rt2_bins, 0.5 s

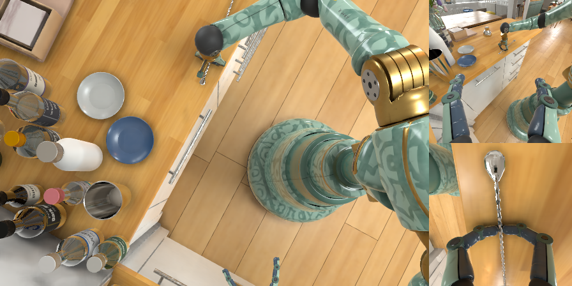R 310 -385 905, 0 -1 -100, 80 -60 1, 4, tips 0 -8 82, 0 7 83. L 366 93 1178, -6 -92 -38, -100 7 -2, 83, tips 0 50 96, 0 -49 97. Camera 381 -98 1950, -2 -7 -100, -96 28 0

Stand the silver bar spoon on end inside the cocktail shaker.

0 128 128 128 128 128 128 255 128 139 118 128 111 112 128 128 128 128 128 128 0 128 128 128 128 128 128
